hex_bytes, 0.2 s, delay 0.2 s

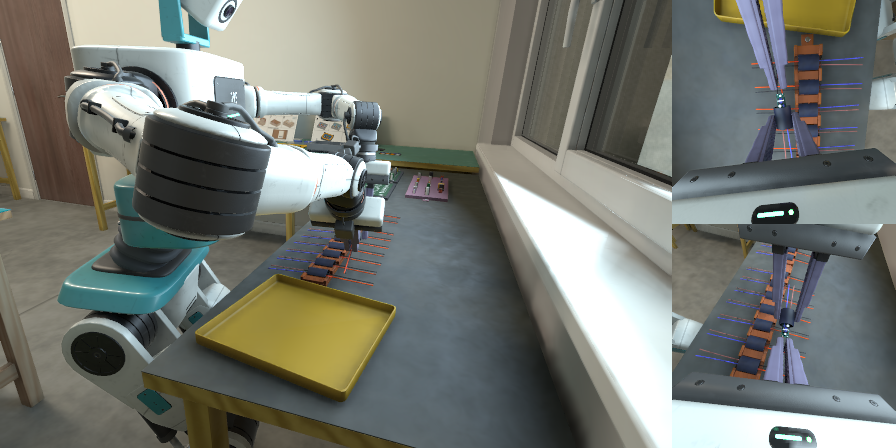R 44 305 717, 12 73 68, 98 0 -18, 4. L 57 305 789, -2 99 -10, -98 0 18, 30. Base. Camera 378, 1 34 94, 100 -3 0

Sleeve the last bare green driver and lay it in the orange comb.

84D801822800800800F1C800800800800800800C94800800800
